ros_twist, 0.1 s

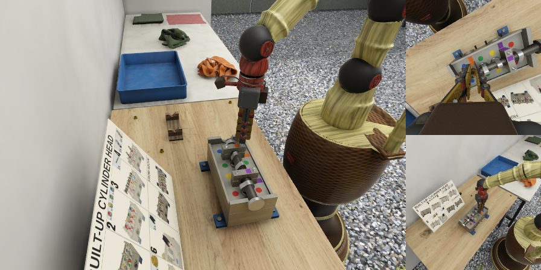R 487 142 174, 0 0 -100, 38 93 0, 11. Base. Camera 722 709 659, -15 -76 -63, -98 18 1

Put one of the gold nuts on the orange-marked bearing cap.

twist: {linear: {x: -0.002, y: -0.002, z: -0.018}, angular: {x: 0.00, y: 0.00, z: 0.00}}
gripper: {position: 0.000}
cmd_vel: {linear: {x: 0.000, y: 0.000}, angular: {z: 0.00}}
